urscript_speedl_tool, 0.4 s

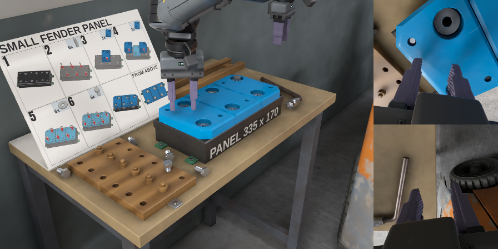R 298 399 1289, 0 100 0, 54 0 84, 40. L -15 418 857, 0 100 -1, 100 0 4, 38. Base. Camera 511, -1 48 88, 100 1 0

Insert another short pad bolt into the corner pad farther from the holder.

speedl(in_tool([0.000, 0.000, 0.000, 0.00, 0.00, 0.00]), a=5) # right
rq_move(147) # right
speedl(in_tool([-0.114, -0.090, 0.027, 0.00, 0.02, -0.42]), a=5) # left
rq_move(152) # left
set_base([0.000, 0.000, 0.000])
